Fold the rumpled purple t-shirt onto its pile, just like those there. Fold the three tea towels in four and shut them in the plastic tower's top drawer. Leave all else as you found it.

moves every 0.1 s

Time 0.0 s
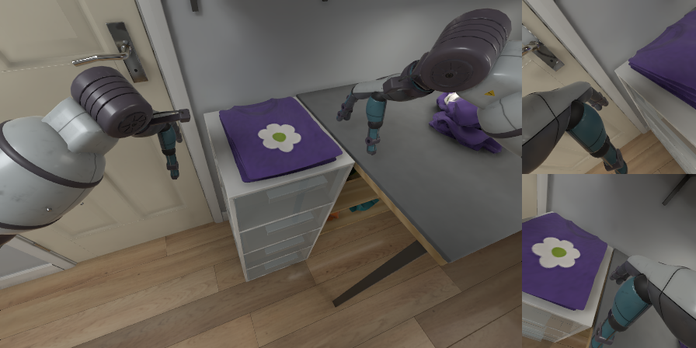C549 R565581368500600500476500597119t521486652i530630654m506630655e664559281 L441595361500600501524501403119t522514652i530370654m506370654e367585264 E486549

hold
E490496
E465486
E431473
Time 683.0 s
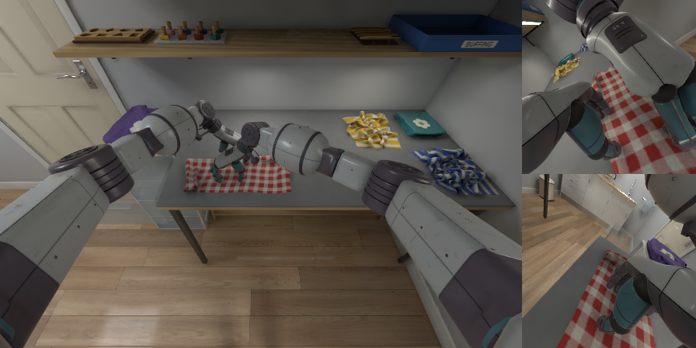C549 R469665396500600500400500502064t521516653i530601655m506600655e580594329 L471664426501600499400501500065t521485654i530399655m506399655e411583329 E500549

hold
R500503500
hold
Rt500502501i500498500m500498500 Lt500496500i500502500m500502500
Rt500505500i500495500m500495500 Lt500493500i500505500m500505500
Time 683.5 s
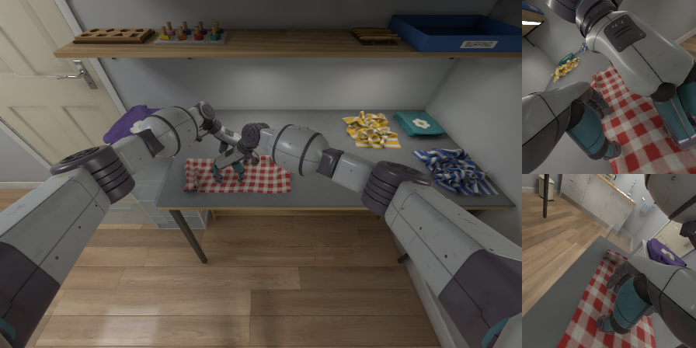C549 R468665397500600500400500502063t521516653i530600655m506599655e580594329 L471664427501600500400501500063t521484654i530400655m506400654e412583329 E500549

Rm500495500
Ri500495500m500495500 Li500505500m500505500
Rt500505500i500495500m500495500 L500502501t500495500i500506500m500505500
Ri500495500m500495500 Li500506500m500505500
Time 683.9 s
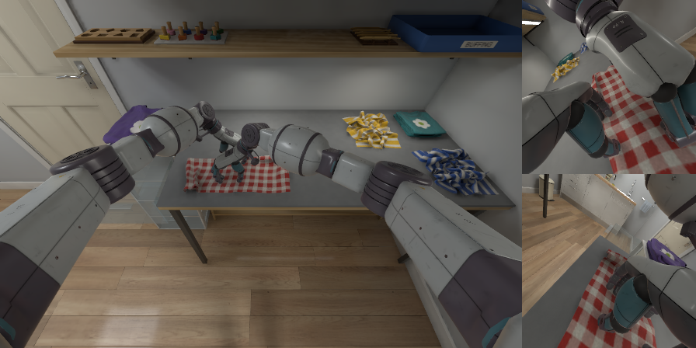C549 R468665397499600500400499502055t521519653i530597655m506593655e580594329 L471664427500600500400500500053t521480654i530408655m506405654e412583329 E500549

Rt500504500i500495500m500495500 Li500506500m500505500
Rt500505500i500494500m500495500 Lt500495499i500506499m500505500
Rm500495500 Lt500495499i500506499m500505500
Rt500505500i500494500m500495500 Lt500494500i500506500m500505500
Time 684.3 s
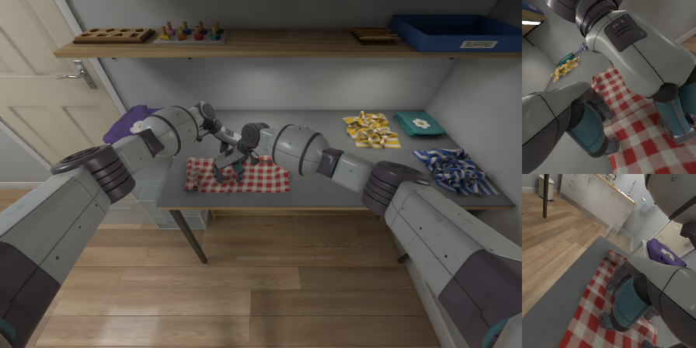C549 R468665397499600500400499502048t521522653i530594655m506587655e580594329 L472664427501600500400501500043t521475653i530415654m506410654e412583329 E500549

Rt501505500i500493500m500495500 Lm500505500
Rt500505500i500493500m500495500 Lt500496500i500504500m500505500
Rt500505500i500492499m500495500 Lt500494500i500506500m500505500
Rt500505500i500497499m500495500 Lm500505500
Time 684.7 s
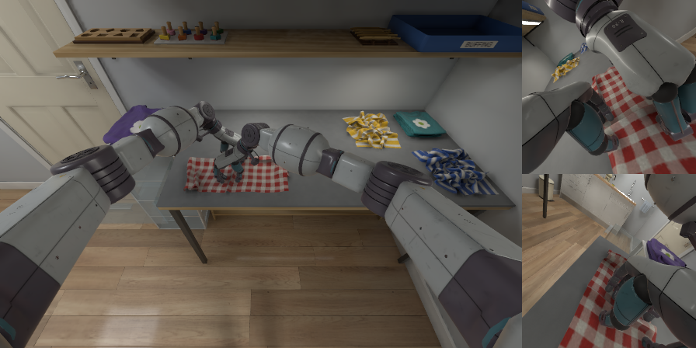C549 R468665397499600500400499502038t521526654i530589655m506580655e580594329 L472664427501600500400501500033t522471654i530420655m506415655e412583329 E500549

Rt500506500m500495500 Lt500494500i500505500m500505500
Rt500506500m500494500 Lt500494500i500506500m500505500
Rt500507500m500494500 Lt500494500i500506500m500505500
Rt500508499m500494499 Lt500494500i500507500m500505500
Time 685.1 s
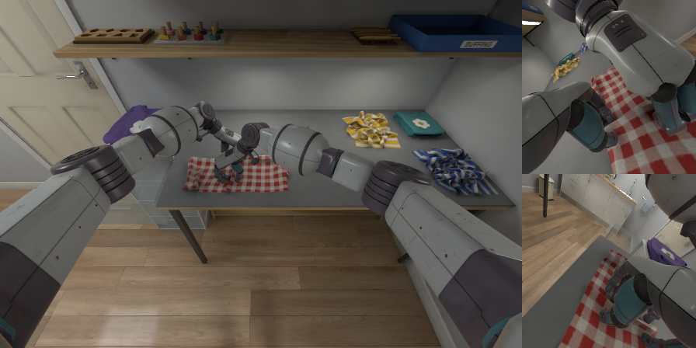C549 R469665397500600500400500502031t521529654i530589655m506573655e580594329 L471664427501600500400501500022t522465654i530426655m506421655e412583329 E500549

Rt500502499m500494499 Lt500493499i500508499m500506499
Rm500495500 Lt500493499i500508499m500506500
Rm500496500 Lt500494499i500508499m500505500
Rm500495500 Lt499495500i500507500m500505500
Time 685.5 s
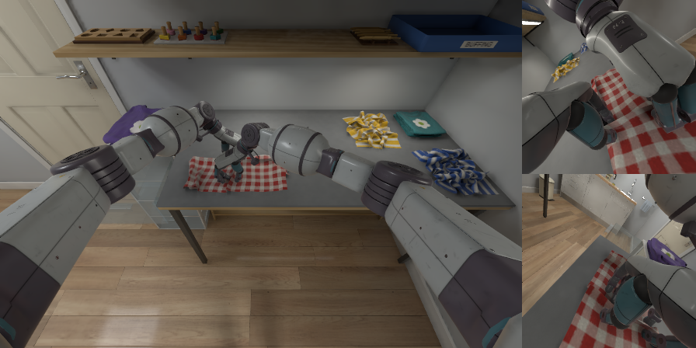C549 R469665397500600500400500502027t521530653i530588654m506568655e580594329 L472664427501600500400501500008t522459653i530434655m506427655e412583329 E500549

Ri500501500m500495500 Lt499495500i500506499m500506500
Rm500495500 Lt500495500i500505499m500505500
Rt500502500i500501500m500499499 Lt500494500m500506500
Rt502516497i500492499m500496497 Lt500497499i500503499m500502499
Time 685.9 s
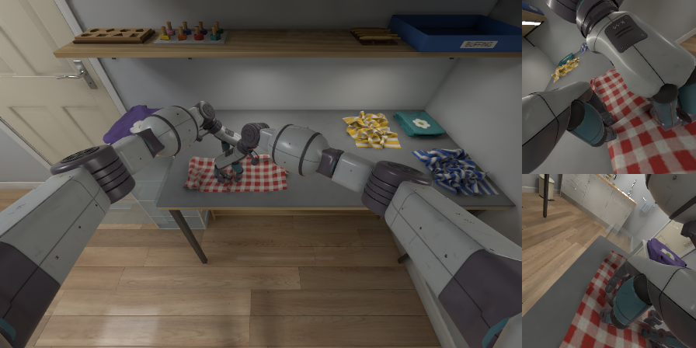C549 R468665397500600500400500502025t521530653i530588654m506564654e580594329 L472664427501600500400501500003t522457654i530436655m505431656e412583329 E500549

Rt503530492i500483496m501492495 Lt501482494i499513495m501507497
Rt504538486i500476493m501488494 Lt503468488i498521491m501511495
Rt503527489i500481494m501489496 Lt505457481i497527487m501514493
Rm501488495 L499503500
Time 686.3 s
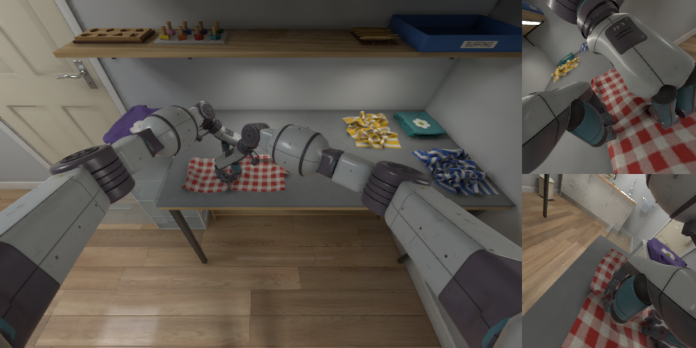C549 R469665397500600500400500502000t525551649i530571651m507560653e580594329 L471664427500600500400500500000t521457654i531439654m506436653e412583329 E500549

Rt501521491i500489497m500487495
Rt501522490i499488496 Li497526487
Rt500523490i499488496
Rt500525489i499487495m496488493
hold
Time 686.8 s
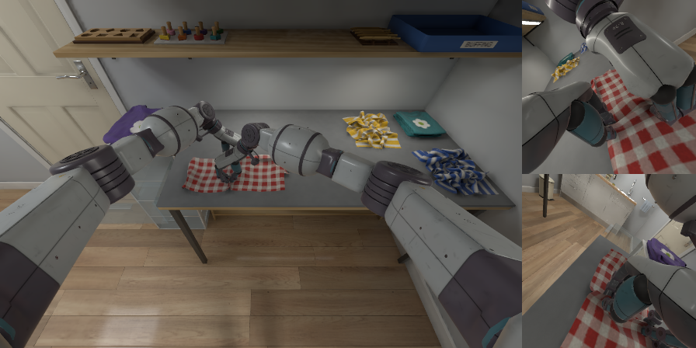C549 R468665397500600501400500502000t526551649i531570652m510560654e580594329 L471664427500600500400500500000t522456654i531437655m506436653e412583329 E500549

Rt500525489
Ri499486494
Rt500525488
hold
hold
hold
hold
R500503500
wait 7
L499504501
hold
hold
hold
hold
hold
R500497500 L500498501
R500491500 L499492501e494493501
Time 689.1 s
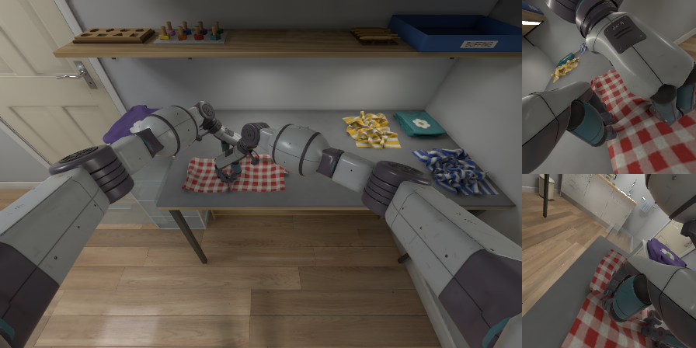C549 R469664397500600500400500502000t526551650i531570652m510560654e580593329 L472663426500600499400500500000t522456654i531437655m506437653e411583329 E500549

R500486500e505491504 L499487501
R500485499e504490504 L499484501
R500485498 L501483500
R500484499 L501483500
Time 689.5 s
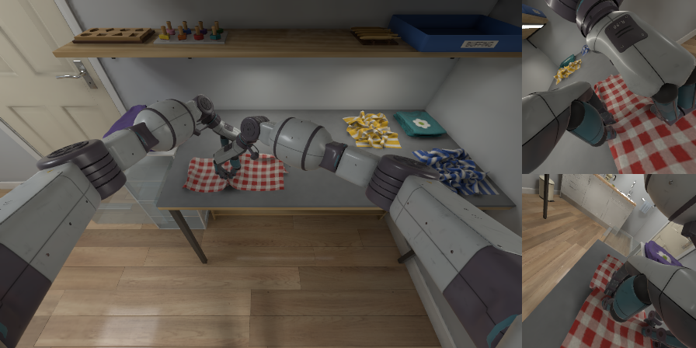C549 R468657396500600501400500502000t526551650i531570652m510560654e582590330 L472656426500600500400500500000t522456654i531437655m506437652e408580329 E500549

R501483500 L500483500
R501484500 L499483501
R500484499 L499482501
R499483499 L500482500
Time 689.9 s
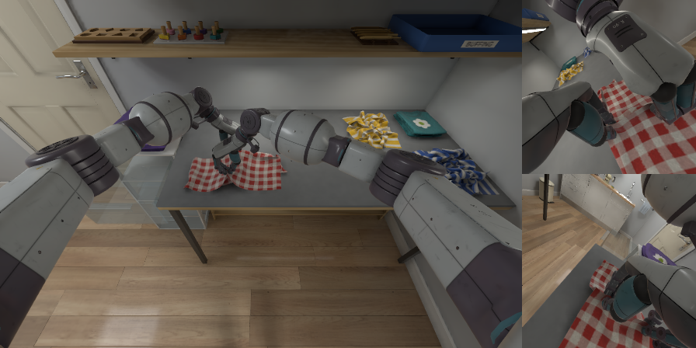C549 R469650396500600500400500502000t526551650i531570652m510560654e584587331 L471649426500600500400500500000t522456654i531437655m506437652e405577329 E500549

R500483500 L500482500
R500484500 L500484500
R500490499 L500490501
hold
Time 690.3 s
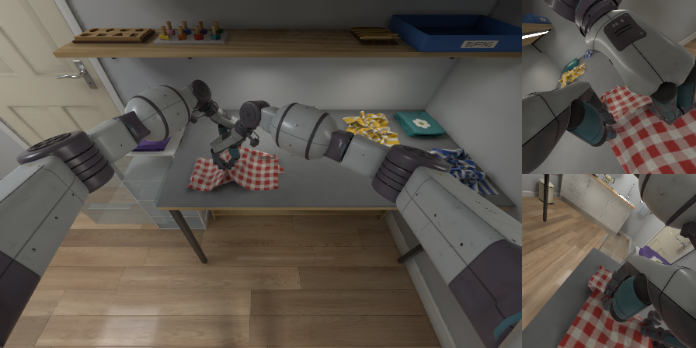C549 R469644397500600500400500502000t526551650i531570652m510560654e584585332 L471644426500600500400500500000t522456654i531437655m506437652e404574329 E500549

hold
hold
hold
L499499500
Le499496501
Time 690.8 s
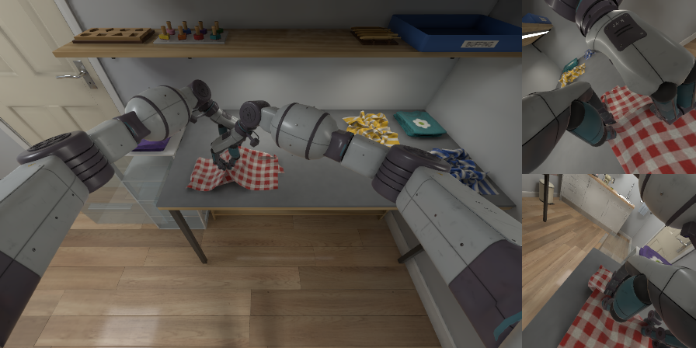C549 R469644396500600500400500502000t526551650i531570652m510560654e584584332 L471644426500600499400500500000t522456654i531437655m506437652e404574329 E500549

hold
hold
hold
hold
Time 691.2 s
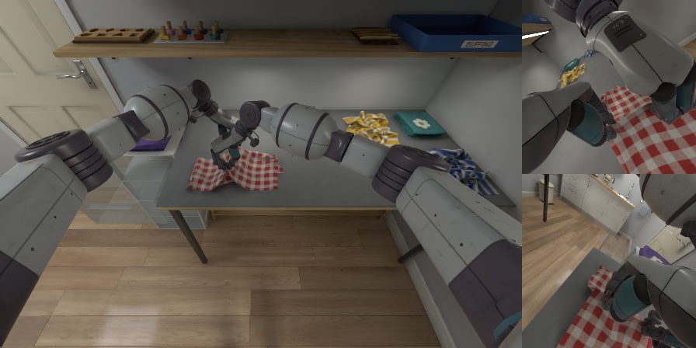C549 R469645396500600500400500502000t526551650i531570652m510560654e584585332 L471644426500600499400500500000t522456654i531437655m506437652e403573329 E500549

hold
hold
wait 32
R511502498e510498498 L512502499
R522503496e520498495 L523503497
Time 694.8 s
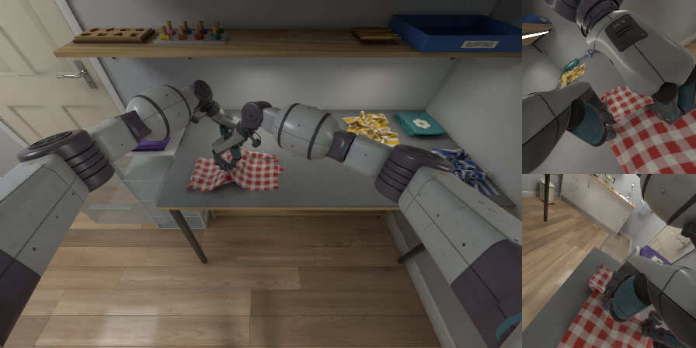C549 R472645396500600500400500502000t526551650i531570652m510560654e586584332 L475644426501600499400501500000t522456654i531437655m506437652e405574329 E500549

R529504496 L529504496
R529504496 L529503496
R528504496 L528503496
R527505495 L526504496
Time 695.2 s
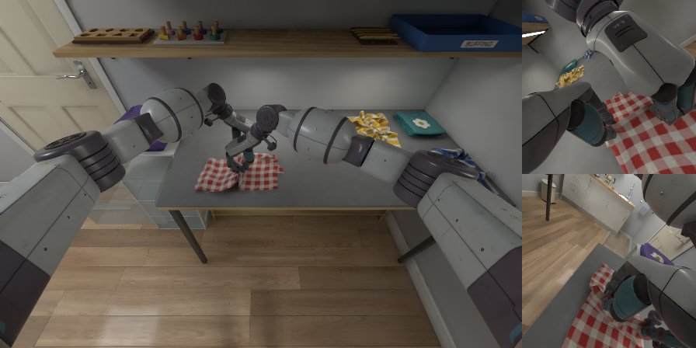C549 R483647394500600501400500502000t526551650i531570652m510560654e596585328 L486646424500600499400500500000t522456654i531437655m506437652e409575331 E500549

R524509495 L524509496
R522514495 L523513496e512504503
R522516496 L521516496
R522515497e515502491 L521515497
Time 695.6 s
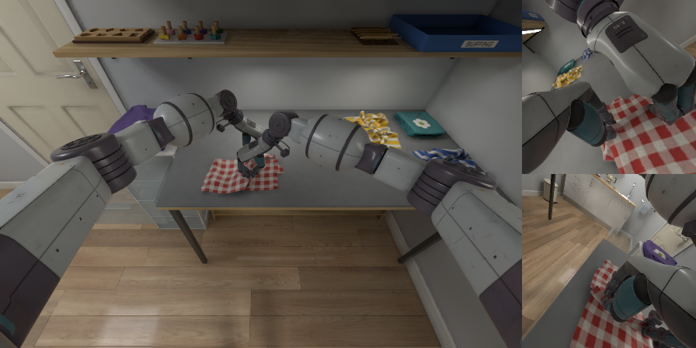C549 R493652393500600500400500502000t526551650i531570652m510560654e603587323 L496651422500600499400500500000t522456654i531437655m506437652e414577332 E500549

R522515496 L521516496
R520515496 L520514496
R512510496 L513509497
R504503499 L504502500
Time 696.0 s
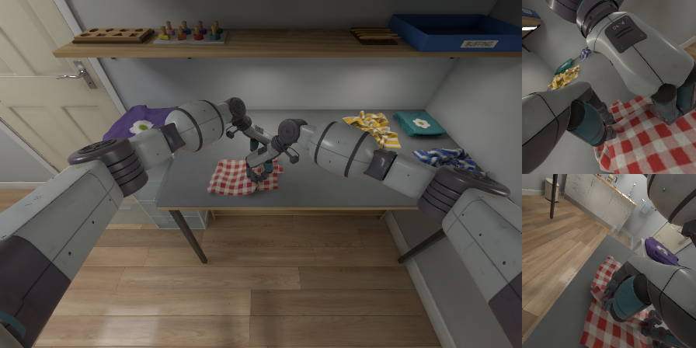C549 R500657391500600500400500502000t526551650i531570652m510560654e608589320 L502656421500600499400500500000t522456654i531437655m506437652e419581332 E500549

hold
hold
hold
hold
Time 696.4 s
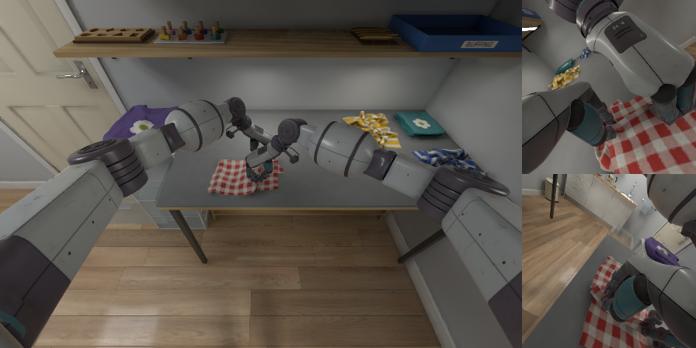C549 R500657392500600500400500502000t526551650i531570652m510560654e609589320 L503656421501600499400501500000t522456654i531437655m506437652e420581332 E500549

hold
hold
hold
hold
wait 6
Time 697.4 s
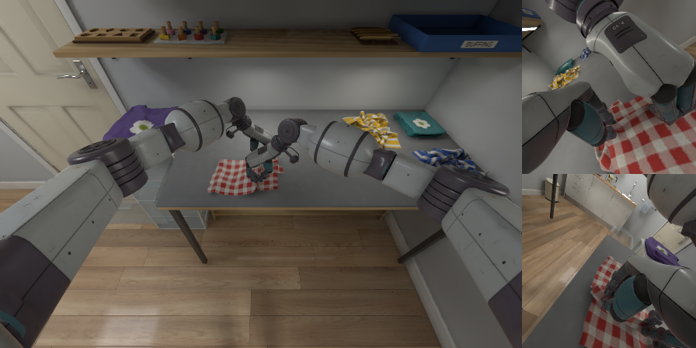C549 R500657392500600500400500502000t526551650i531570652m510560654e608589320 L503656421501600499400501500000t522456654i531437655m506437652e420581332 E500549

R499501500t500524489i499487494m497489493 L499501500t505461482i497526487m500507496
R498502500t498508497i499498499m497502498 L498502500t502478491i499507497m500495500
R497502500t496483503i499515502m498520501 L497503500t500507498i499482501m500484501
R497502500t496469504i500523503m499534502 L496503501t500523500i499472500m500471502
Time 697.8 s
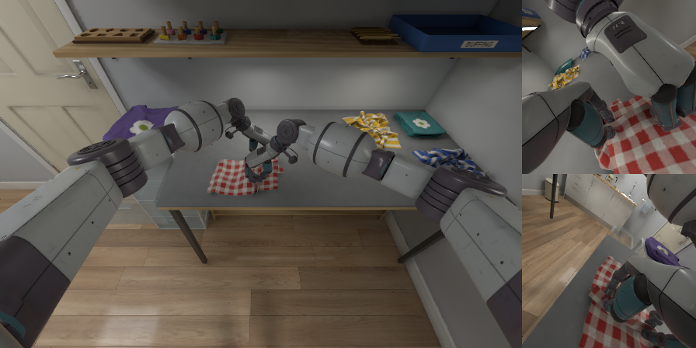C549 R499658392500600500400500502010t523545651i530579653m506572654e608589320 L502657421501600499400501500007t522455652i530429656m506426653e419581332 E500549

R497502500t497468504i500522502m500529501 L497502500t500530501i499472499m500473501
R498503500t499482501i500511501m501517500 L497502500t500519501i500482499m500483501
R498503500t500494500 L497503500t500506500i500493499m500495500
R497502500t500499500m500502500 L497503500
